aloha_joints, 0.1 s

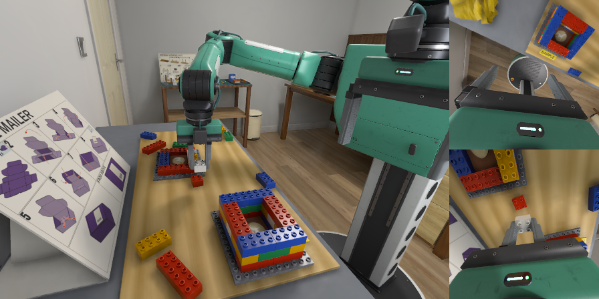R joints 107 45 -112 105 -81 77 -13, 575 -231 93, 0 0 -100, -94 35 0, 30. L joints 108 40 -83 118 -69 100 -99, 454 134 259, 0 0 -100, 0 -100 0, 110. Torso joints 521. Base. Camera 799 264 389, -47 -77 -42, -86 51 3
[1.878, 0.692, -1.443, 2.060, -1.208, 1.739, -1.727, 1.00, 1.868, 0.789, -1.959, 1.831, -1.417, 1.352, -0.226, 0.28, 0.521, 0.000, 0.000, 0.000]

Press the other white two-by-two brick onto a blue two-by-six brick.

[1.877, 0.692, -1.443, 2.060, -1.208, 1.739, -1.728, 1.00, 1.884, 0.873, -1.957, 1.785, -1.411, 1.392, -0.358, 0.00, 0.521, 0.000, 0.000, 0.000]
